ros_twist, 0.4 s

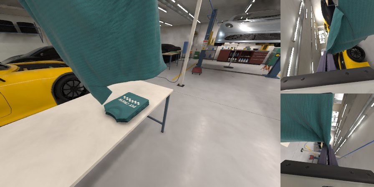R 553 7 802, 98 17 -9, 9 1 100, 4. L 552 534 827, 96 26 -9, -9 -2 -100, 3. Base. Head 7 29. Camera 162 11 539, 87 11 -48, 12 -99 0

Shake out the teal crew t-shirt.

right_twist: {linear: {x: 0.001, y: 0.002, z: 0.000}, angular: {x: 0.00, y: 0.00, z: 0.02}}
right_gripper: {position: 0.001}
left_twist: {linear: {x: -0.001, y: 0.000, z: 0.001}, angular: {x: 0.00, y: 0.00, z: 0.00}}
left_gripper: {position: 0.000}
cmd_vel: {linear: {x: -0.041, y: -0.005}, angular: {z: 0.557}}
head: {pan: 0.00, tilt: 0.00}
